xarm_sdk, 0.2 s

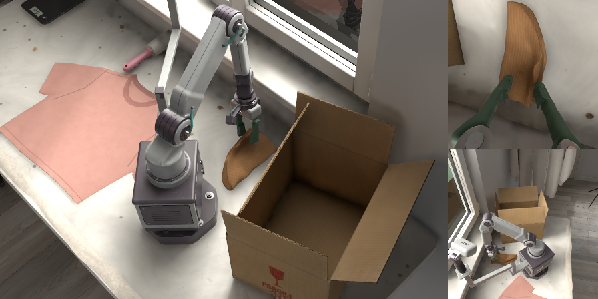R 203 221 73, 1 -21 -98, -71 69 -15, 40. Camera 304 -1025 1685, -9 59 -80, 100 3 -8
arm.set_servo_cartesian([202.6, 221.2, 73.1, -171.1, -8.3, -135.6])
arm.set_gripper_position(340)

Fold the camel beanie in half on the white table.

arm.set_servo_cartesian([199.7, 229.0, 63.2, -173.5, -8.4, -133.3])
